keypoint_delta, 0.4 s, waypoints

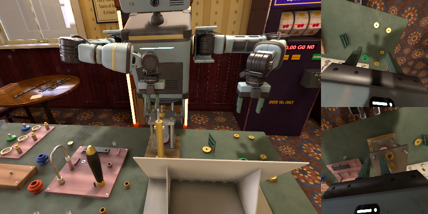R -50 371 708, 0 100 0, 99 0 -13, 26. L 366 384 657, 0 100 0, 99 0 -12, 70. Base. Camera 1346, -2 47 88, 100 5 0

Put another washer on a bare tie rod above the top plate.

R473479484497500508503499491 L500500500
